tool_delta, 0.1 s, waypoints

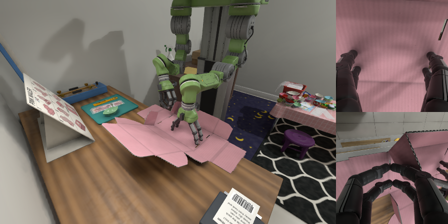R 5 449 763, 18 90 -41, 66 -42 -62, 0, tips 18 -11 144, 18 4 143, -18 8 143, -18 -6 143. L 86 493 576, 0 100 0, 73 0 -68, 126, tips 18 74 147, 18 -74 146, -18 -74 146, -18 74 146. Base. Camera 1287, 0 54 84, 100 1 0

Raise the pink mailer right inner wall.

R514458489502491497500t501509495i500487492m500486492r500514492 L504500520499502501492t499493503i500508503m500517506r500493503 B500500500
